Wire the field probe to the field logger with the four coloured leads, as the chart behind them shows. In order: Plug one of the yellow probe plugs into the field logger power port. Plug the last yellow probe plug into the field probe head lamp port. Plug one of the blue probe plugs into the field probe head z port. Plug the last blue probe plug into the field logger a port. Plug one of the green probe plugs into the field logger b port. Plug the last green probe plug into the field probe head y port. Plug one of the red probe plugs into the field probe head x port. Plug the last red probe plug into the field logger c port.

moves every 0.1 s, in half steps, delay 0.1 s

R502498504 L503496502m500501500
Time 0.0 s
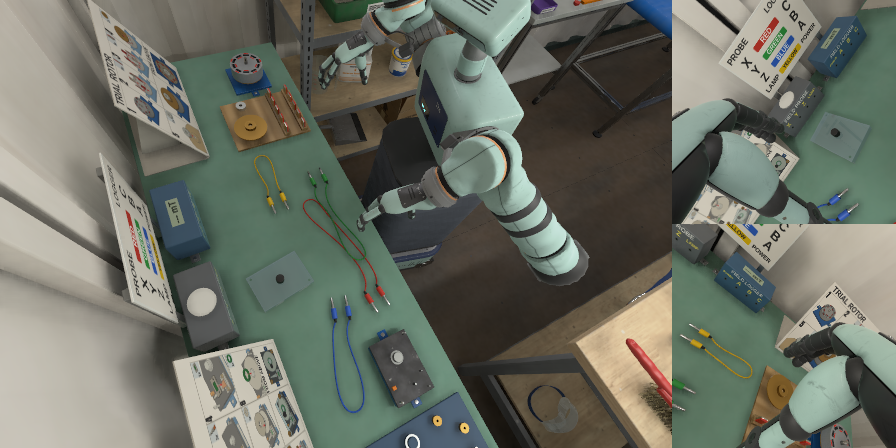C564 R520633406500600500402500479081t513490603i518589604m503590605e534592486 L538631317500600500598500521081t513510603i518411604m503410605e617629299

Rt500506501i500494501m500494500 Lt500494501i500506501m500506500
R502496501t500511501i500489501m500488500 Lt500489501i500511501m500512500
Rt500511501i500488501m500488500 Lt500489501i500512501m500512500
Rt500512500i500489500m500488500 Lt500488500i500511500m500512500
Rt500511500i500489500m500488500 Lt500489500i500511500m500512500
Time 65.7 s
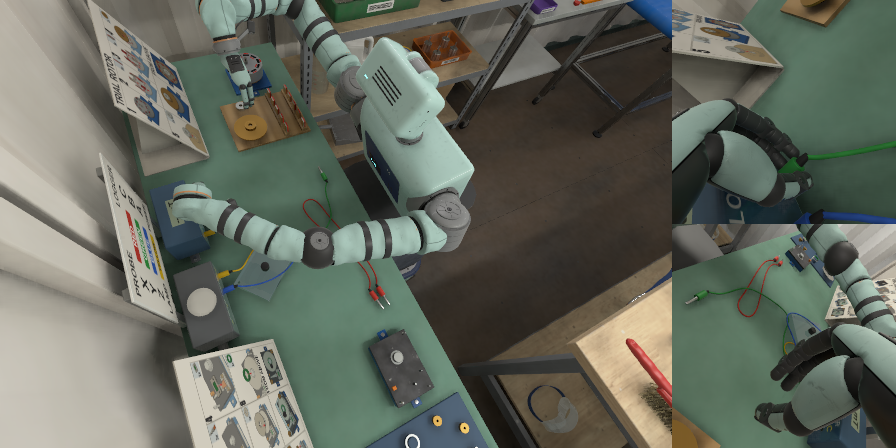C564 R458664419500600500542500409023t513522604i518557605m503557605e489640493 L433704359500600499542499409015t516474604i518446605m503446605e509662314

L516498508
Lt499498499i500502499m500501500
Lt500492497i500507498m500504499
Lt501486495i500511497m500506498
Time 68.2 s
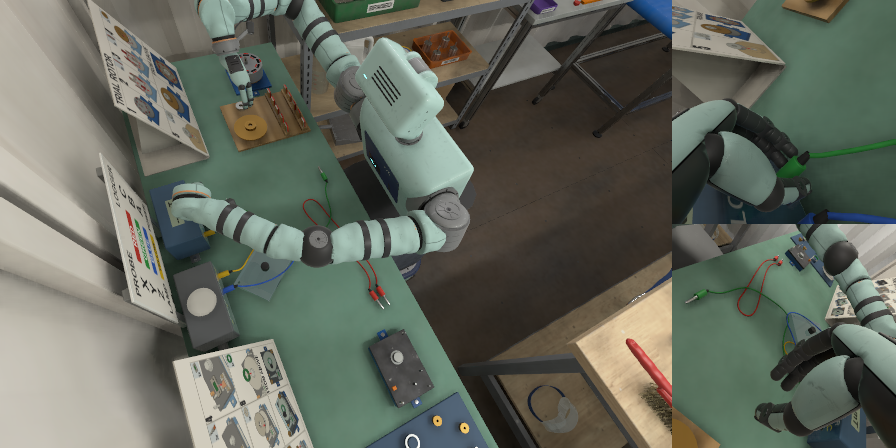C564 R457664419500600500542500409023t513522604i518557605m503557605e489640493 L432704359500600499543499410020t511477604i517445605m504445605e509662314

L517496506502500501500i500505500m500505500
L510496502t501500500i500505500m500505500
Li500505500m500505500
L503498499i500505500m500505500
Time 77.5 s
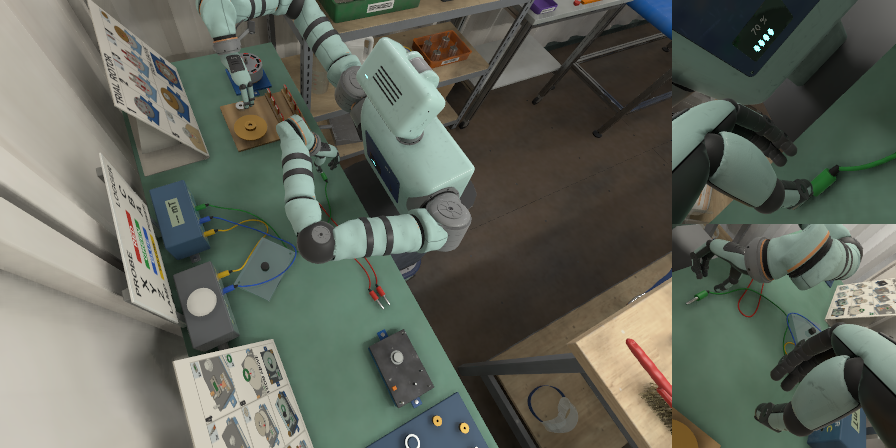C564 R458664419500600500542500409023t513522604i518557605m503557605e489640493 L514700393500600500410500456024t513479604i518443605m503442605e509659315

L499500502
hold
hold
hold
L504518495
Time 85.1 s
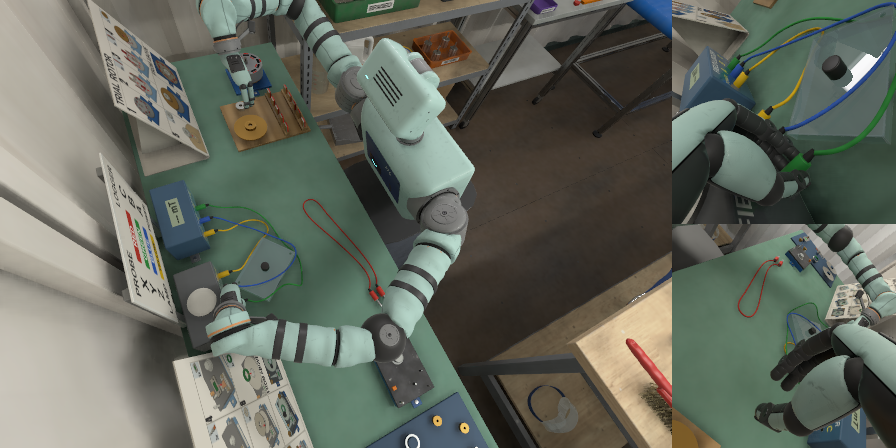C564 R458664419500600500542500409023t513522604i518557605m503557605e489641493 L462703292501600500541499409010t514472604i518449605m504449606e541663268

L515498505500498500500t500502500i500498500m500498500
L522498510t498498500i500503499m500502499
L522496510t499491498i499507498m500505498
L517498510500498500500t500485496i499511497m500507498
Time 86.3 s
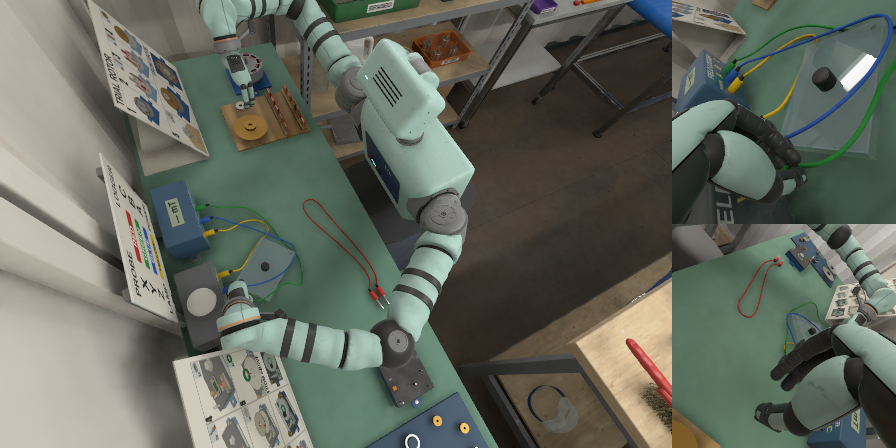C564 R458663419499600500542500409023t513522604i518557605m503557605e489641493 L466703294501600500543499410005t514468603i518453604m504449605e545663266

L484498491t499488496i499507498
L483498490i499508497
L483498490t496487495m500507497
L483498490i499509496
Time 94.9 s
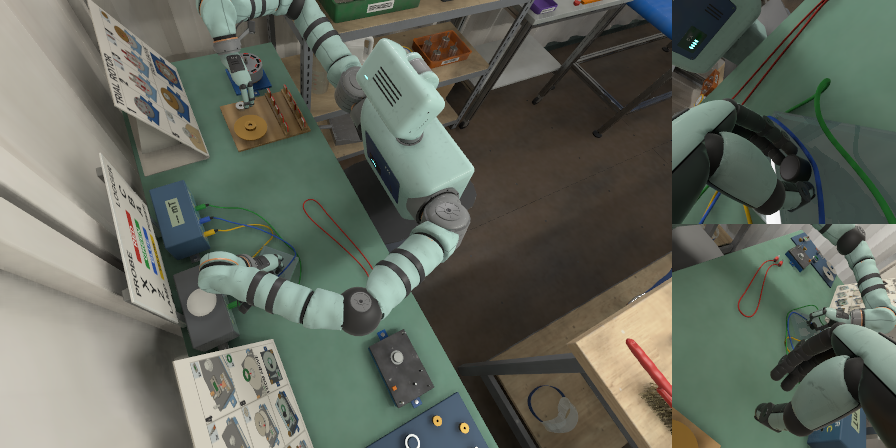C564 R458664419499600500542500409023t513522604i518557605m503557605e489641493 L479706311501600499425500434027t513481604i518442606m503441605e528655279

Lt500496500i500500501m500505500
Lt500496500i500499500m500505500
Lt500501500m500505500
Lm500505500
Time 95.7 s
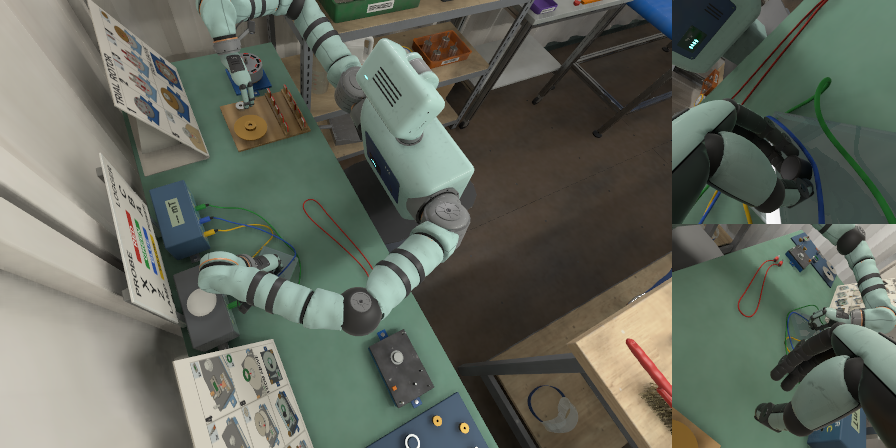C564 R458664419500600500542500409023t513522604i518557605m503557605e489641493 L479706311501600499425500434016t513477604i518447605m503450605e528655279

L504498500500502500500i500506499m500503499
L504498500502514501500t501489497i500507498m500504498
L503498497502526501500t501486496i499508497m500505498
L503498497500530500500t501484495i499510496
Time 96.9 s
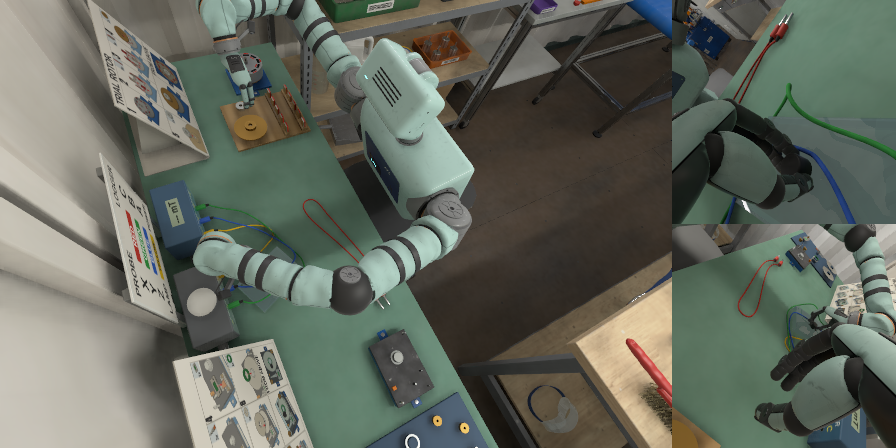C564 R458664419500600500542500409023t513522604i518557605m503557605e489641493 L479706310501600500402501482014t515475604i518447605m503450605e523648287

hold
Lt499484495i499511496
Lt499485495
hold
Lt499490497i500507498m501501499
Lt498499499i500499499m500494500
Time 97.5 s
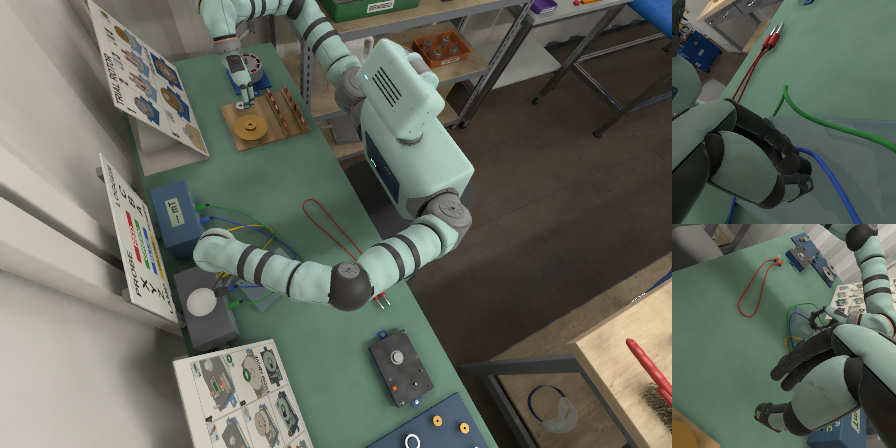C564 R458664419500600500542500409023t513522604i518557605m503557605e489641493 L479706310501600499401501487014t515475604i517447605m503451605e522646289

Lt498506500i500493500m500490500
Lt498507500i500493500m500490500
Lt499507500i500493500m500493500
Lt499506500i500495500
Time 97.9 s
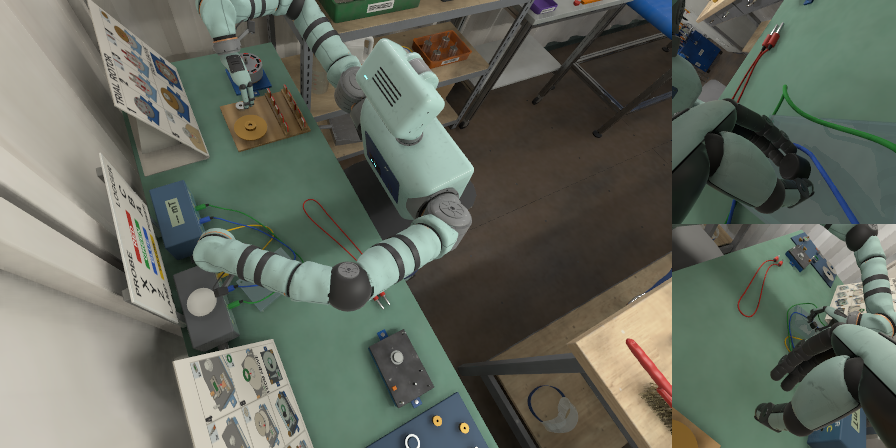C564 R458664419500600500542500409023t513522604i518557605m503557605e489641493 L479706310501600499401501487026t513480604i517441605m503441605e522646289

Lm500499500
Lt500501500
L504490500t500499500
L504480500i501498500
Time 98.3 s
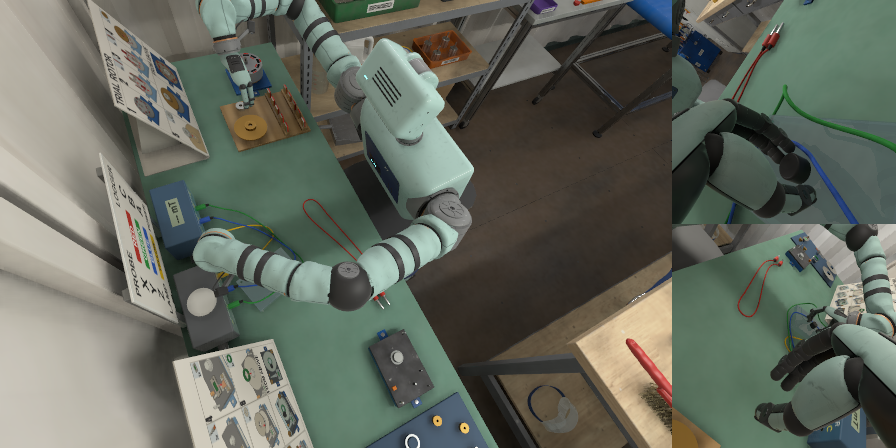C564 R458664419500600500542500409023t513522604i518557605m503557605e489641493 L479706310501600499401501487033t513484604i517438605m503439605e522646289

L504468502i500501500
L506456501502496501500t500498500i500502500m500503500
L517442497502476501500t500496500i500504500m500504500
L532430493500452500500i500504500
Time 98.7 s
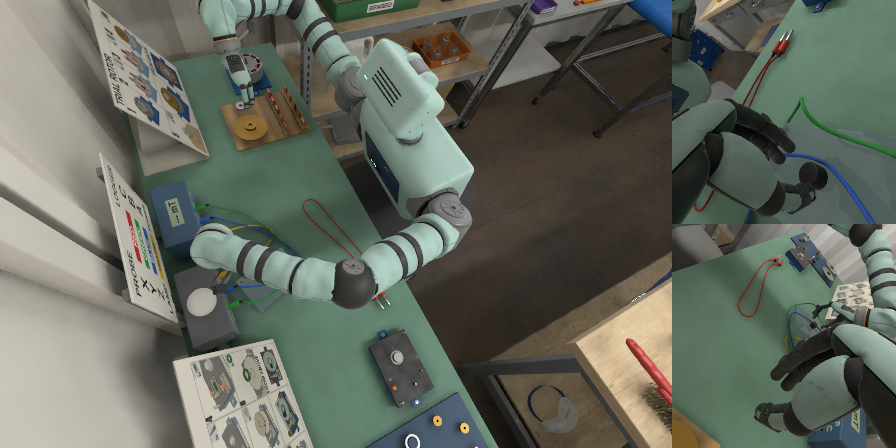C564 R458664419500600500542500409023t513522604i518557605m503557605e489641493 L480698310500600500401500483030t513482604i518439605m503440605e524642289

L546430481500434500500t500498500i500501500m500501500
L555432470500422500500t500493498i500504499m500502499
L563438463500416500500t500499500i500501500m500501500
L565444459501414498500t500495499i500504499m500502499
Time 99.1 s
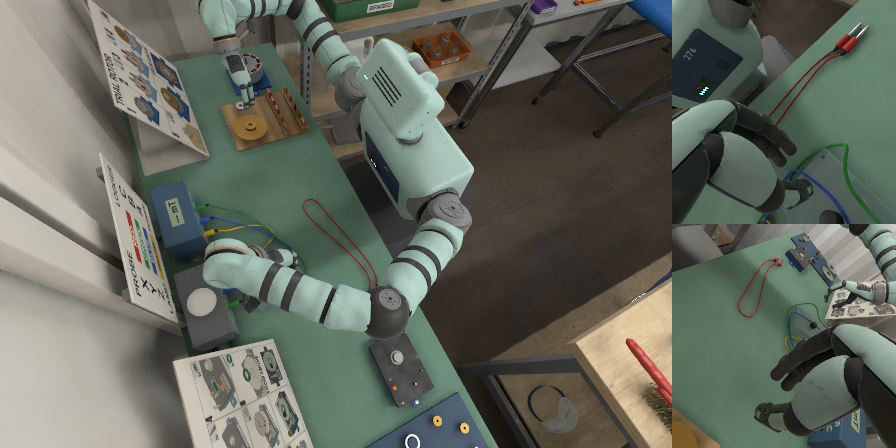C564 R458664419500600500542500409023t513522604i518557605m503557605e489641493 L488685307500600499418499443024t513478604i518442605m503443605e537640276

L567448456503414499500t501491498i500507499m500504499
L568452452503416499500t500501500i500499500m500500501
L569456450501416498500t500505501i500497501m500498501
L569458450500416500500
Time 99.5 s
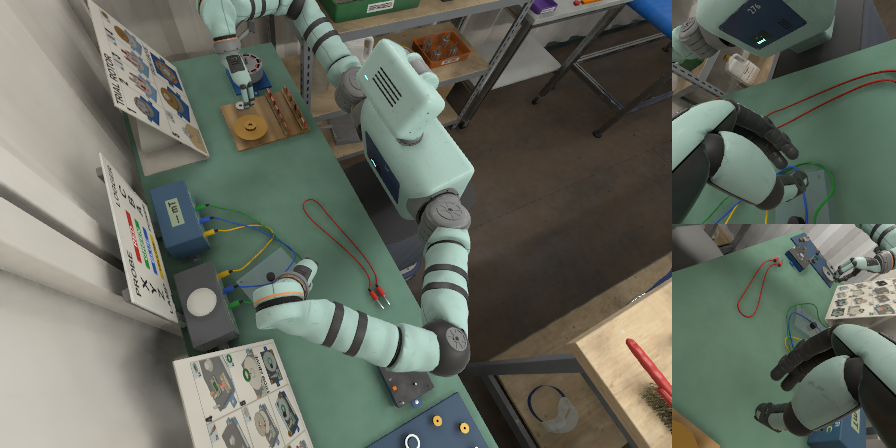C564 R458664419500600500542500409023t513522604i518557605m503557605e489641493 L504673296500600499476499403015t513473603i518446604m503445605e562642262

L566462453500422500500
L559466457503430499500
L550472463503446499500
L537480471500466500500
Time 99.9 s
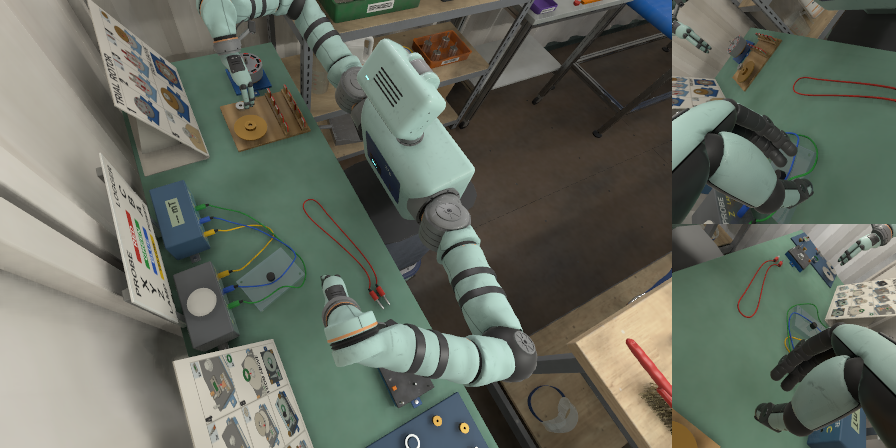C564 R458663419500600500542500409023t513522604i518557605m503557605e489641493 L518666286500600500532500405023t513479604i518443605m503443605e590641260

L520488485500484500500
hold
hold
hold
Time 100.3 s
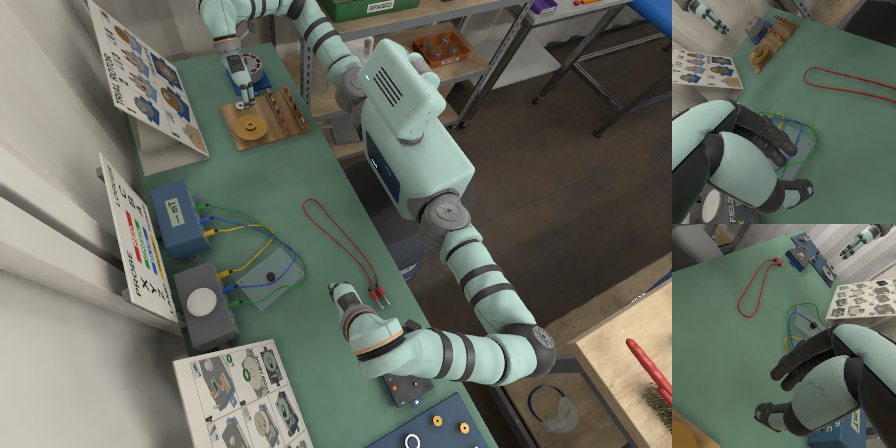C564 R458664419500600500542500409023t513522604i518557605m503557605e489641493 L521664283500600500543500410024t513479604i518443605m503443605e598641261

B500501500
B501509500
B501523500
L504500491500500500500 B502537500
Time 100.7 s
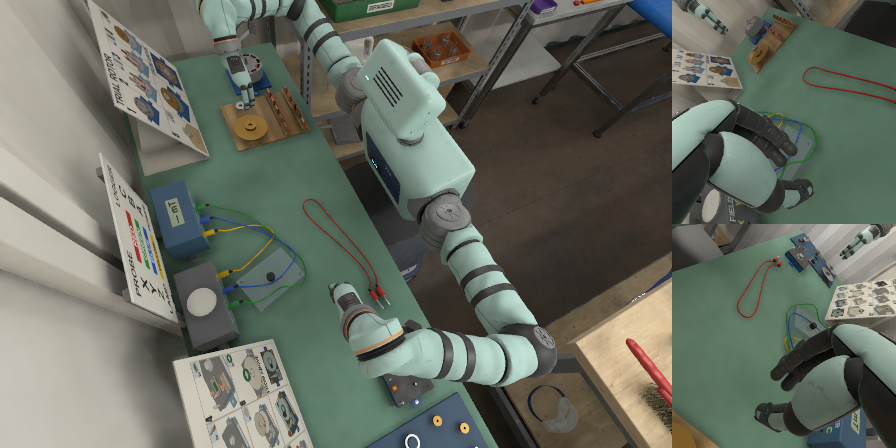C564 R458664418500600499542500409023t513522604i518557605m503557605e489641492 L522663282500600499542499409024t513479604i518443605m503443605e599641260

L509502484 B503547500
B503553500
B503553500
B503547500
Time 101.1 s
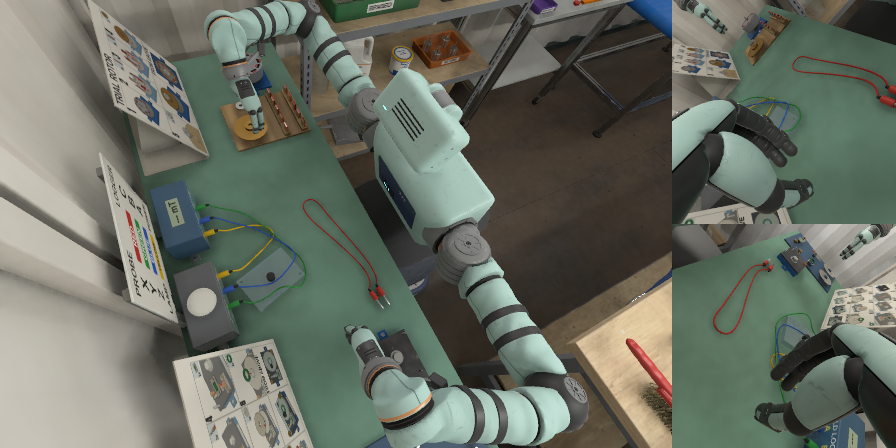C564 R466663399499600500542501409023t513522604i518557605m503557605e496641474 L529664263500600500543500409024t513479604i518443605m503443605e606641242

B502537500
B501522500
hold
hold
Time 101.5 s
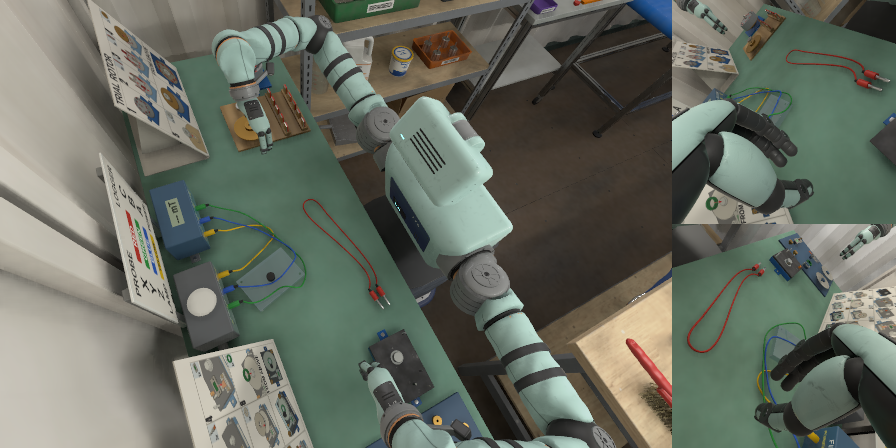C564 R472663383499600501542501409023t513522604i518557605m503557605e503641459 L536664247500600500542500409024t513479604i518443605m503443605e612641227

hold
hold
hold
hold
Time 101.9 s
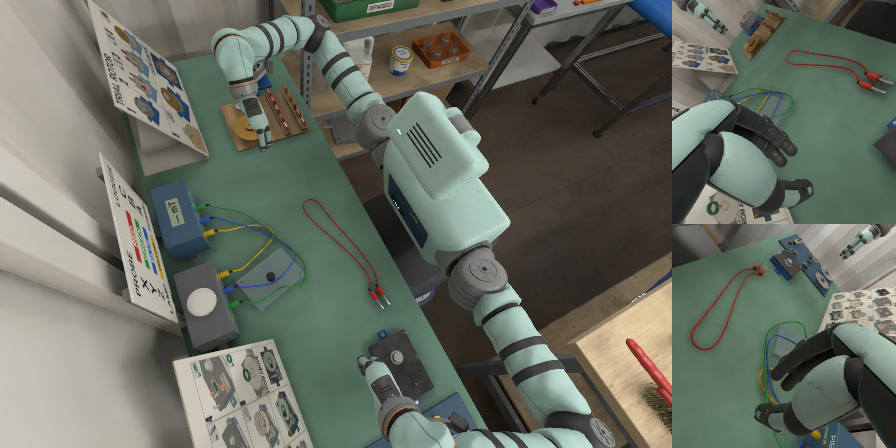C564 R472664385500600500542500409023t513522604i518557605m503557605e503641459 L535664249500600499542499409024t513479604i518443605m503443605e612641227

hold
hold
R522502481500486500500
R545508455500472500500
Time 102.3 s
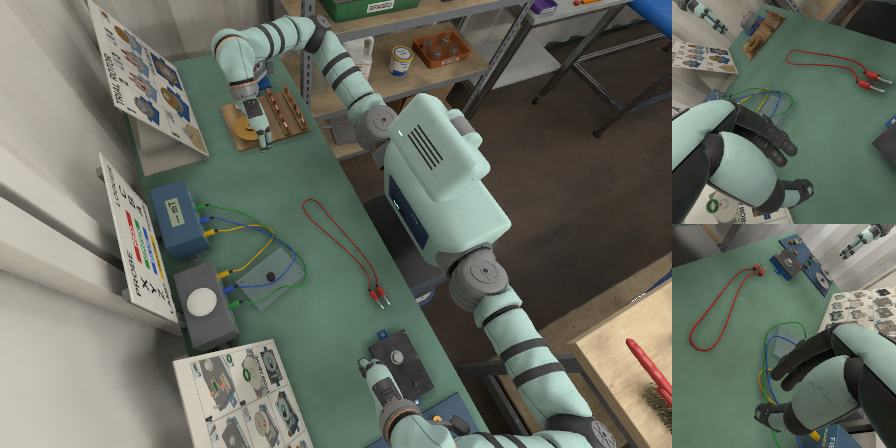C564 R472664384499600500544500410023t513522604i518557605m503557605e503641459 L535664249500600499542499409024t513479604i518443605m503443605e612641227

R559512433500462500500
R571514422500456500500
R577516419498452499500
R578518417498450499500
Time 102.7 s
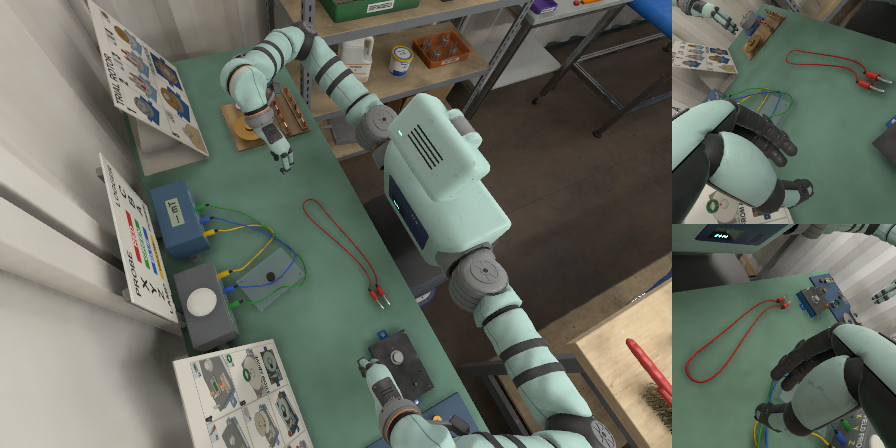C564 R486667369499600501568501427023t513522604i518557605m503557605e494641451 L535664248500600499542499409024t513479604i518443605m503443605e612641227

R578518417498450499500e437502407
R580520416498450499500e442500392
R580520416498448499500e447504381
R579522415498448499500e456506370
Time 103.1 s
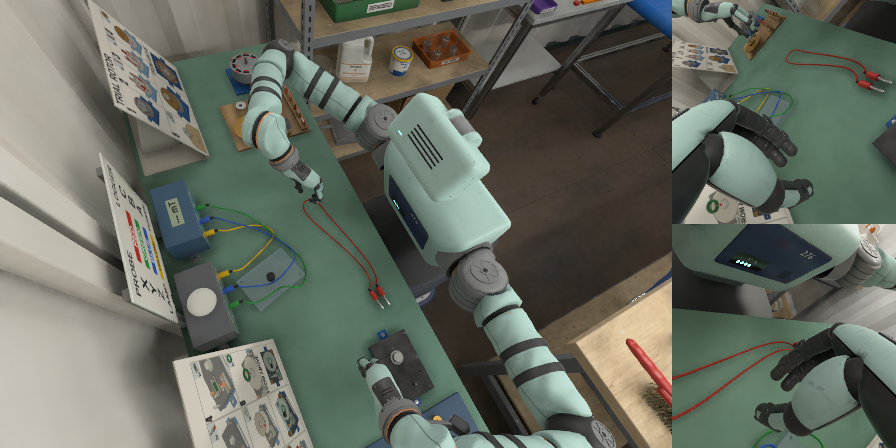C564 R503672350499600501591501458023t513522604i518557605m503557605e481641431 L535664249500600499542499409024t513479604i518443605m503443605e612640227

R579524415498450499500
R580526418498450499500
R580526418498450499500
R578528417498450499500
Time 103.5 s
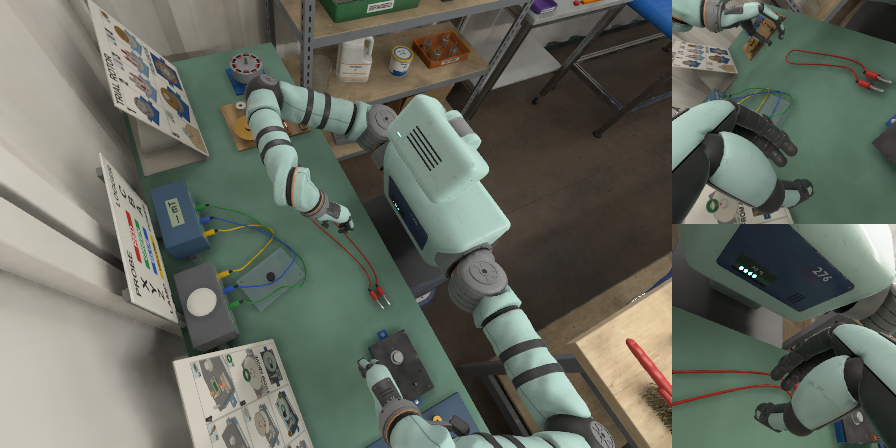C564 R520678332499600500600501496023t513522604i518557605m503557605e474642401 L535664248500600499542499409024t513479604i518443605m503443605e612641227

R575534418498450499500
R574538420498450499500
R571538427498452499500
R563540434497456501500
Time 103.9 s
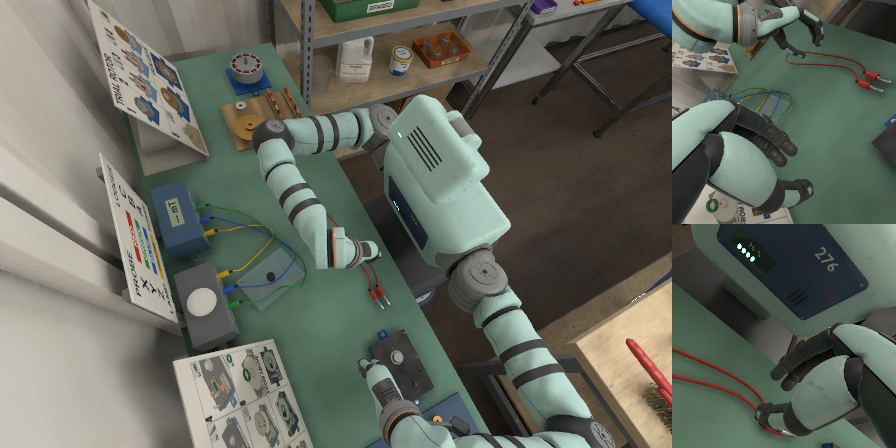C564 R534685316500600501595500530023t513522604i518557605m503557605e481644370 L535664248500600500542499409024t513479604i518443605m503443605e612641227

R551544446496464500500
R542544457496472500500
R528542473498484499500
R514540484
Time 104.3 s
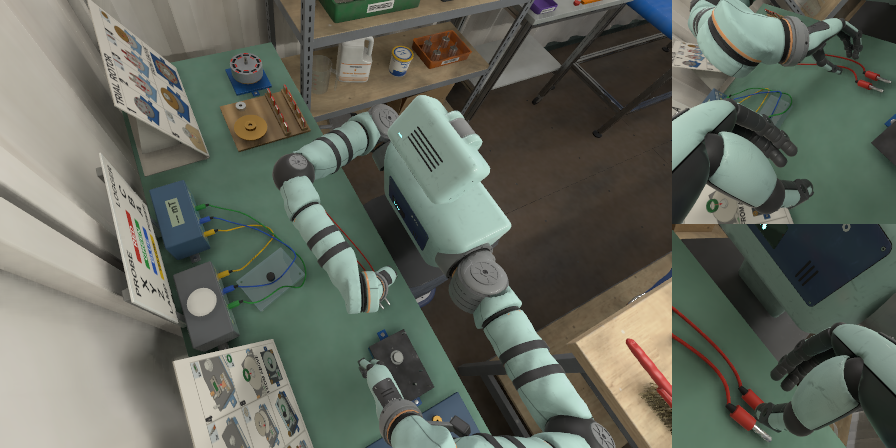C564 R546694303500600500583500555023t513522604i518557605m503557605e494647351 L535664248500600500542499409024t513479604i518443605m503443605e612641227

R504522495
R502504501
R501498503
hold
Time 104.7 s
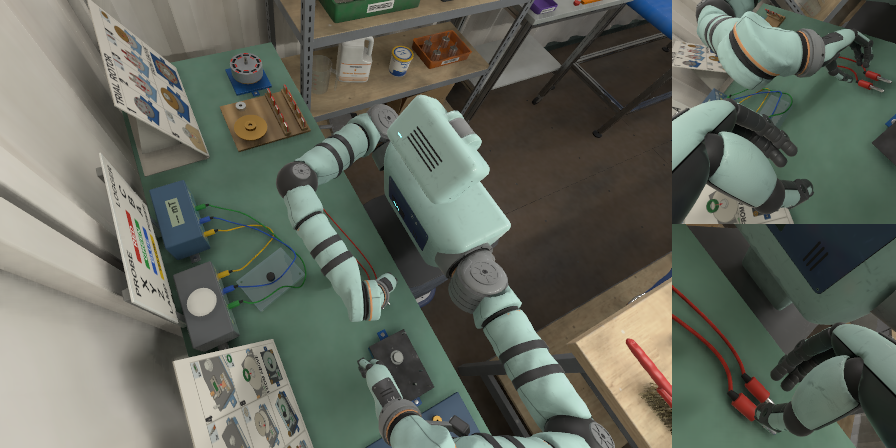C564 R548700301500600500582500557023t513522604i518557605m503557605e496650348 L535664248500600500542499409024t513479604i518443605m503443605e612641227

hold
hold
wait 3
R496518500499500502500
R490538498
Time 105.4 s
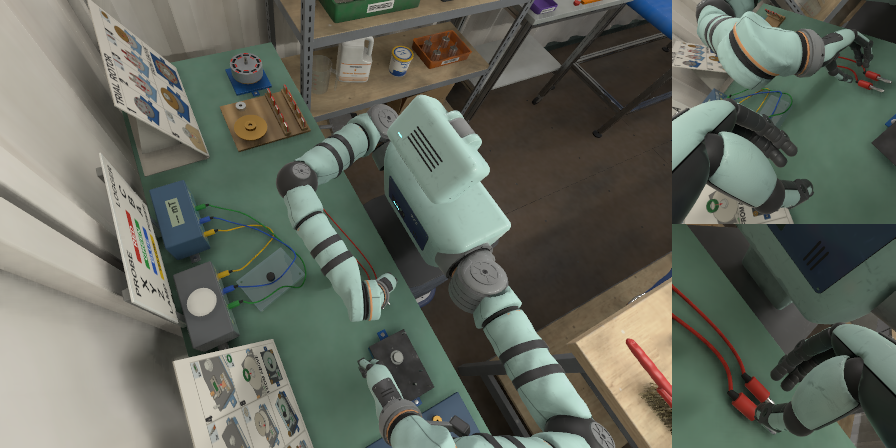C564 R548700301500600500582500557023t513522604i518557605m503557605e496650348 L535664248500600500542500409024t513479604i518443605m503443605e612641227

R492538498
R497530501
R503516503
R505506504
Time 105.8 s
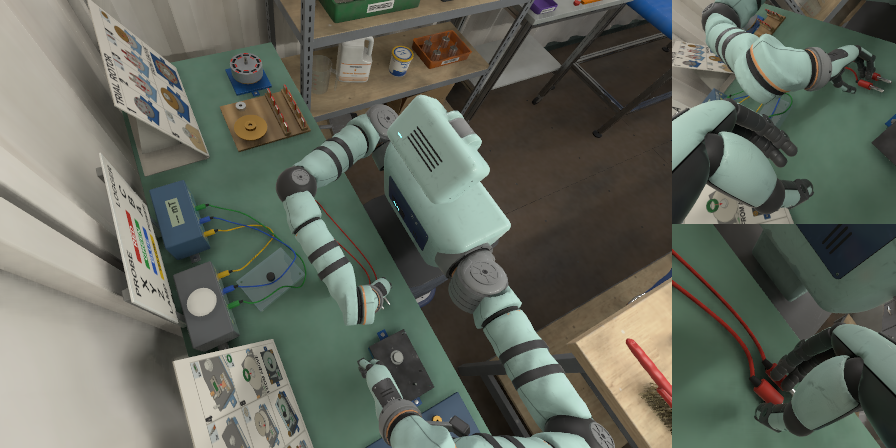C564 R546708300500600500582500557023t513522604i518557605m503557605e495655347 L535664248500600500542500409024t513479604i518443605m503443605e612641227

R507500508
R513500510500502500500
R515500511
R513500510m500502501
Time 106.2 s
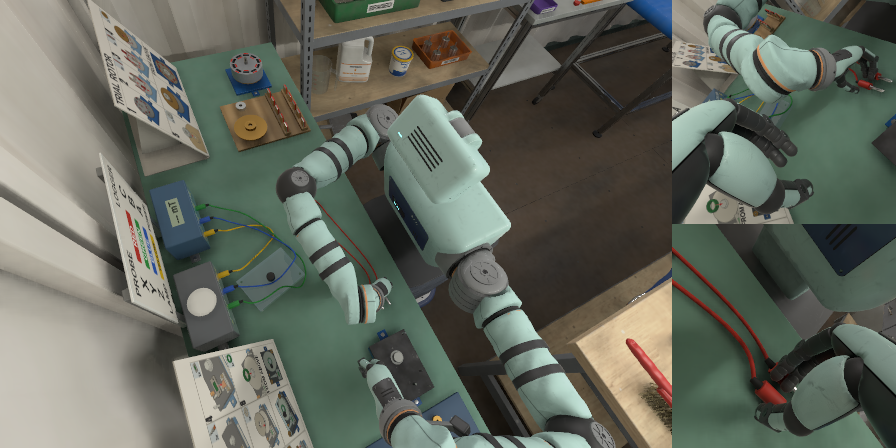C564 R548709301500600500583500556022t513522604i518557605m503555605e495656347 L535664248500600500542500409024t513479604i518443605m503443605e612641227

R506502507m500503501
R501504503
R496508500m500504501
R494510499t500503500i500498500m500500501
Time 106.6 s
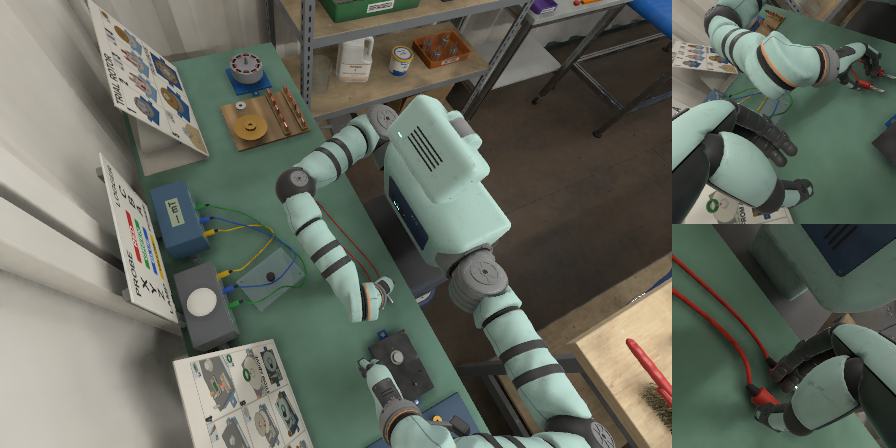C564 R549710302500600500583500556021t513521605i518556605m503555604e495656347 L535664248500600500542500409024t513479604i518443605m503443605e612641227

R496508500t500505500i500495500m500498501
Rt500505500
Rt500505500i500495500m500498501
Rt500505500i500495500m500498502
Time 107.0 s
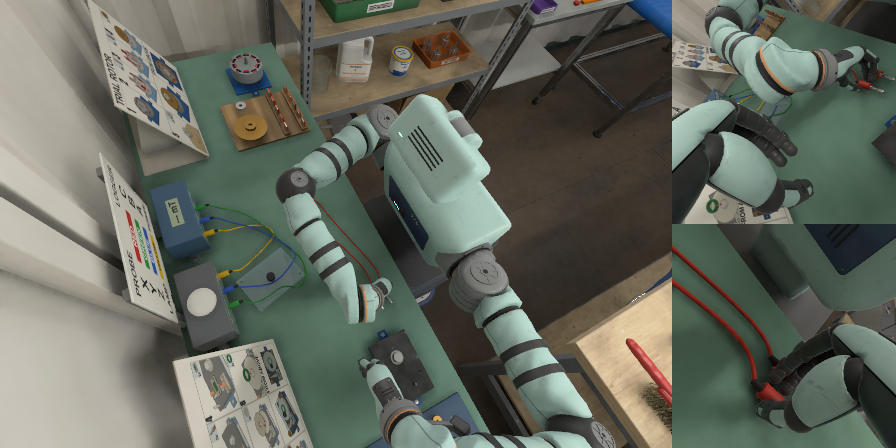C564 R548710301501600500583499556014t513525605i518553605m503551604e495657347 L535664248500600500542500409024t513479604i518443605m503443605e612641227

Rt500500499i500495500m500504502
Rt500499500
Rt501508498i500497499m500501500
Rt501515496i500494497m500499500
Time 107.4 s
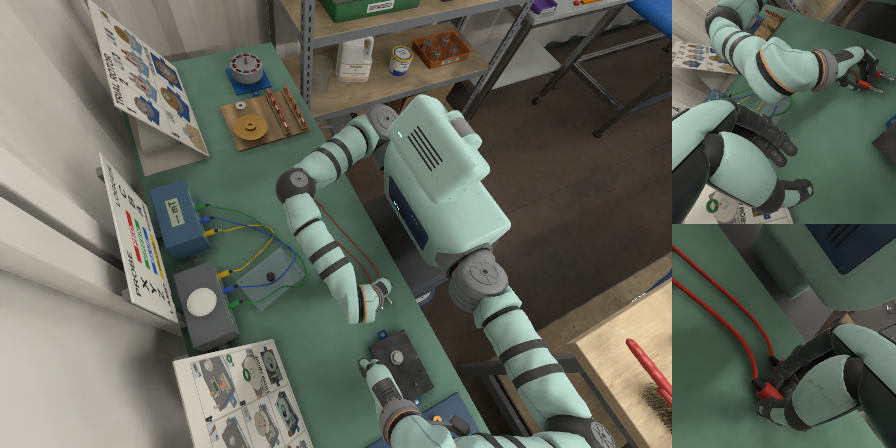C564 R548711301500600500583500556011t513525605i518549606m504548604e495657347 L535664248500600500542500409024t513479604i518443605m503443605e612641227

Rt502520493i499491496m500497499
R501500503t502518494
R499484502
R492464503499504502500
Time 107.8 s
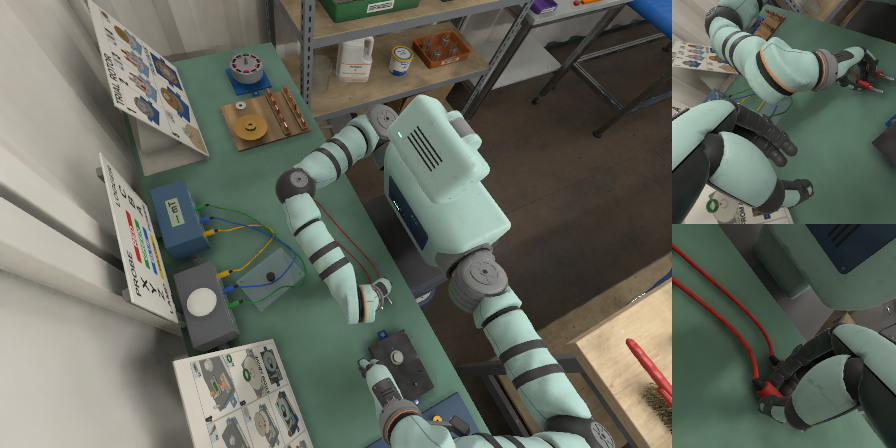C564 R548711301500600500583500556008t513528604i517549605m503548604e495657347 L535664248500600500542500409024t513479604i518443605m503443605e612641227

R471444500499526502500t501516494i500490496m500496498
R448436498500550500500
R425446496498566499500
R408462495498574499500
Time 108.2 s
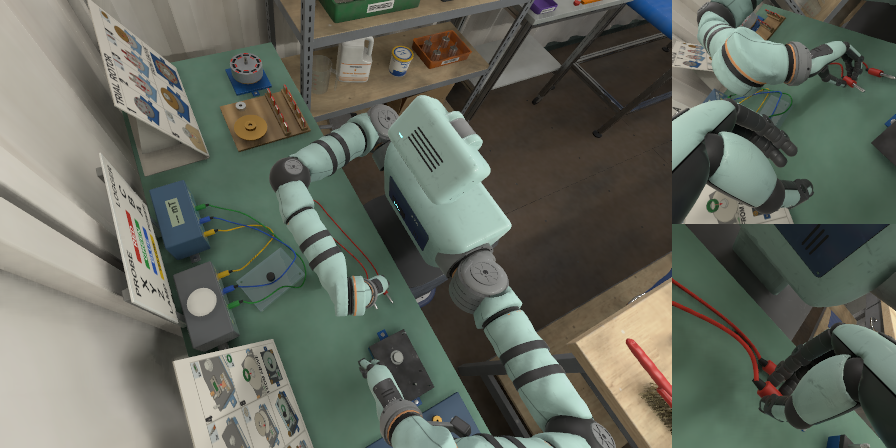C564 R543702300499600500590501544008t513529604i517549605m503549604e490652353 L535664248500600500542500409024t513479604i518443605m503443605e612641227

R400478492500576500500
R399488489500576500500
R398496486500576500500
R398504486498576499500
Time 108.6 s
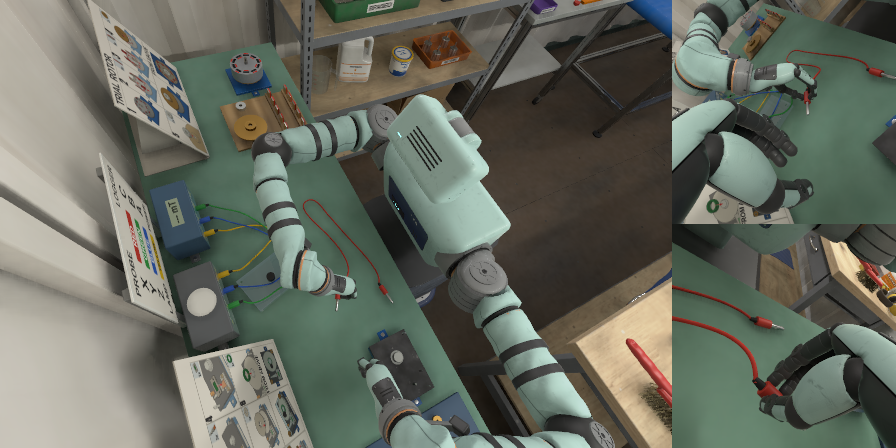C564 R520695297500600500598500482008t513529604i518549605m503549604e480652369 L535664248500600500542500409024t513479604i518443605m503443605e612641227

R399508485497578501500
R398512482499578502500
R403516482499574502500
R408516480499568502500
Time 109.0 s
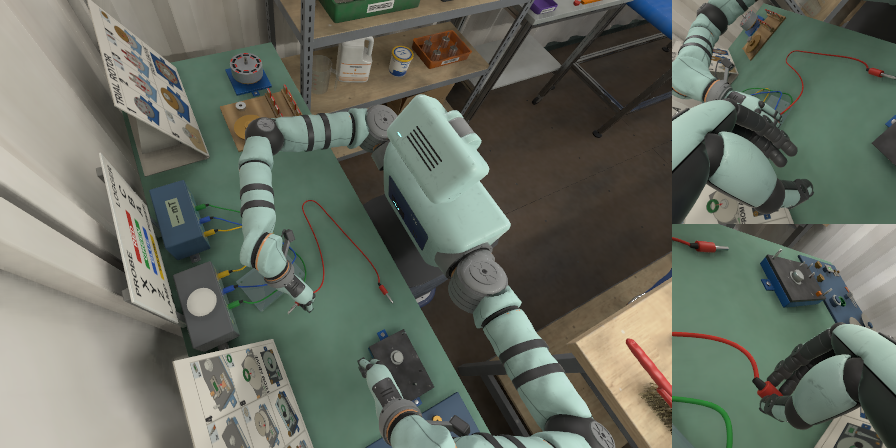C564 R497697293500600500572500430008t513529604i518549605m503549604e475653380 L535664248500600500542500409024t513479604i518443605m503443605e612641227

R421516479499546502500
R437514480499520502500
R453512483499506502500
R468508488t502515495m501494498
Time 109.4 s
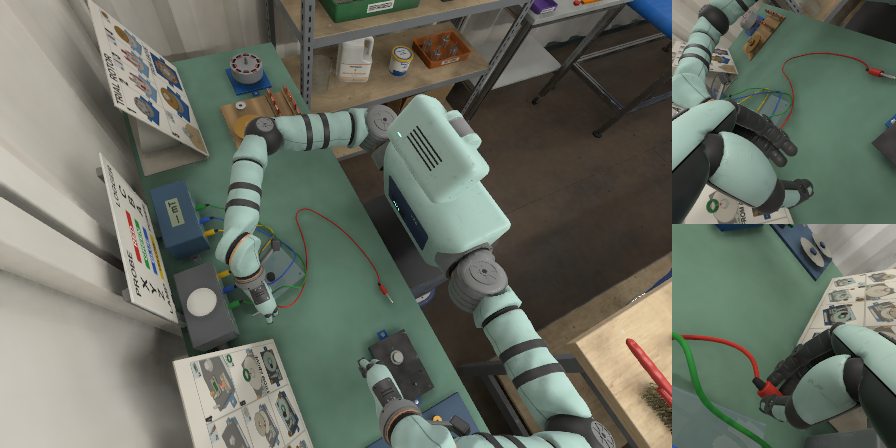C564 R479701288500600500543500410008t512529604i518549605m503549604e475655381 L535664248500600500542499409024t513479604i518443605m503443605e612641227

R485504495
hold
hold
hold
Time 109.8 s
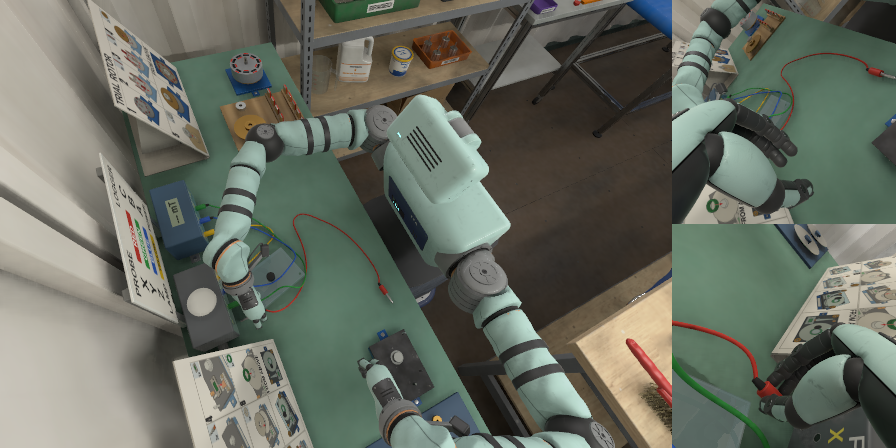C564 R474703286499600500543500410008t513529604i518549605m504549604e475656378 L535664248500600500542500409024t513479604i518443605m503443605e612641227

hold
hold
R494494499
R488492497497498501500
R488494497
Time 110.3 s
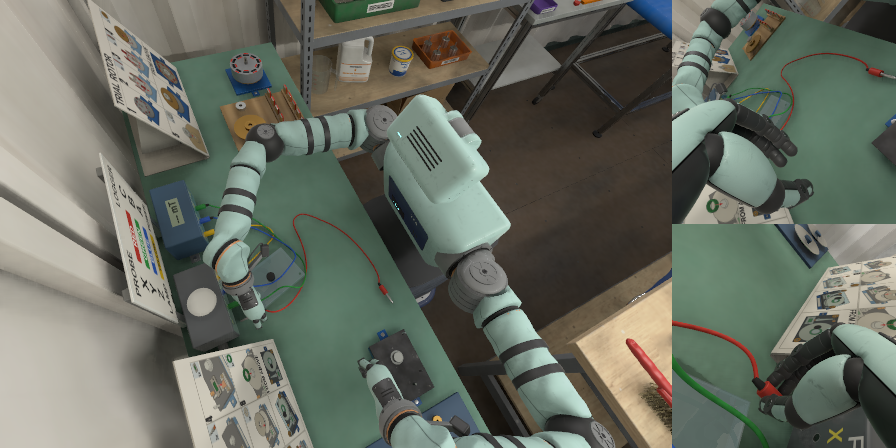C564 R474703286499600500543500410008t513529604i518549605m504549604e475656378 L535664248500600500542500409024t513479604i518443605m503443605e612641227

R488496497
R486496496
R486496496
R486498498
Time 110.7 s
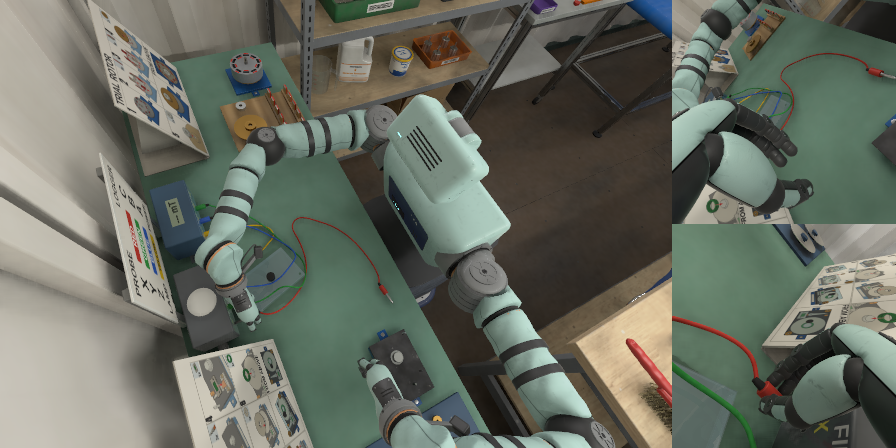C564 R471702284499600499544499410008t513529604i518549605m504549604e476657376 L535664248500600500542499409024t513479604i518443605m503443605e612641227

R485498500
R483498499
R482498496
R486498498
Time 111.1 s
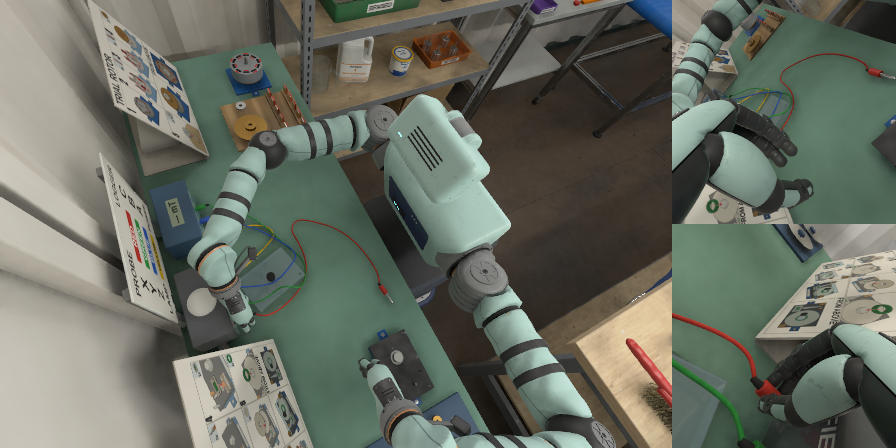C564 R468702283499600499544499410008t514529604i518549605m504549605e477658373 L536664248500600500542500409024t513479604i518443605m503443605e612641227

R493498501
hold
Rt499515495m500494497
Rt499511496i499493497m500495497
R498498504t500504499i500498499m500498499
R500498504t500499500i500501500m500501500
